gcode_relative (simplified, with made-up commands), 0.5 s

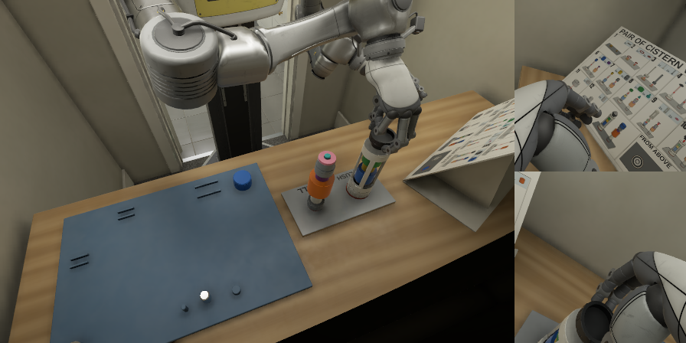R 556 166 210, 1 -1 -100, 100 -8 1, 45, tips 14 20 134, 26 81 136, 6 81 136, -11 47 60. L 399 361 133, 89 -6 -46, -7 -100 0, 104, tips 9 10 133, 25 -112 135, 6 -113 135, -11 -113 131. Base. Camera 845 -191 600, -59 18 -79, 33 94 -3

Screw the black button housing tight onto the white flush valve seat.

T1 G91 G1 X-0.1 Y0.3 Z0.0 A0.0 B0.0 C0.0 S55.9
T1 M100 (thumb) -1.2 -5.0 0.0
T1 M100 (index) 0.0 7.6 0.0
T1 M100 (middle) 0.6 7.6 -0.9
T1 M100 (ring) 0.0 -1.4 4.9
T2 G91 G1 X-0.2 Y0.4 Z-0.1
